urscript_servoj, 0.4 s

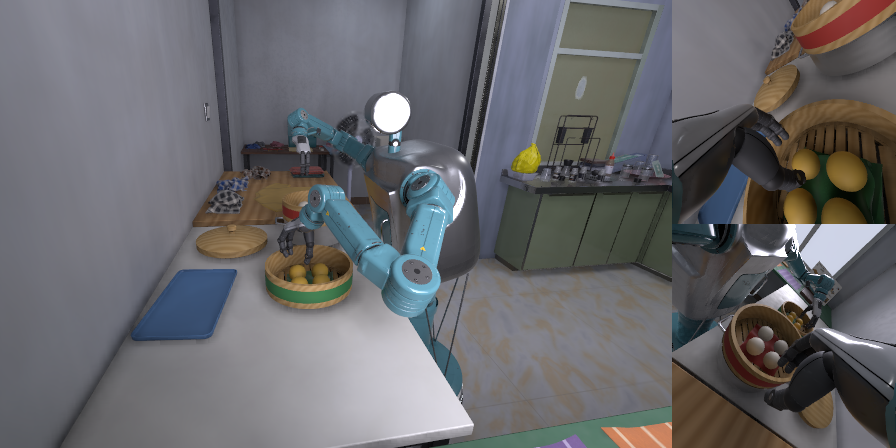R joints 141 82 -99 114 135 -89 -50, 392 -308 1003, 0 0 -100, 1 100 0, 40, tips 15 19 124, 21 74 125, 4 74 125. L joints 65 58 -41 135 72 -76 17, 455 167 865, 2 -3 -100, -66 75 -4, 53, tips 15 -13 124, 21 -81 125, 4 -81 125. Torso joints 154. Base. Camera 512 987 1274, -18 -92 -36, -98 18 3
servoj([2.4695, 1.4271, -1.7218, 1.9864, 2.3625, -1.5462, -0.8644]) # right
rq_move(149) # right
set_thumb([0.015, 0.019, 0.124]) # right
set_index([0.021, 0.074, 0.125]) # right
set_middle([0.004, 0.074, 0.125]) # right
servoj([1.1281, 1.0108, -0.7070, 2.3635, 1.2553, -1.3233, 0.2996]) # left
rq_move(115) # left
set_thumb([0.015, -0.013, 0.124]) # left
set_index([0.021, -0.081, 0.125]) # left
set_middle([0.004, -0.081, 0.125]) # left
set_torso([0.154])
set_base([0.000, 0.000, 0.0000])

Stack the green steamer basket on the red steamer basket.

rq_move(148) # right
servoj([1.1637, 1.0475, -0.6589, 2.3077, 1.4229, -1.3271, 0.1257]) # left
rq_move(114) # left
set_index([0.021, -0.080, 0.125]) # left
set_middle([0.004, -0.080, 0.125]) # left
